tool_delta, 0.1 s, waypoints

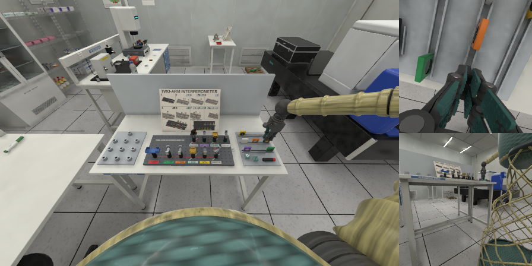R 444 632 586, 0 100 0, 0 0 100, 8. Base. Camera 1557, 0 71 70, 100 0 0

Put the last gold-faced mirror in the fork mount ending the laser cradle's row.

R500500450499500518492 B500500500
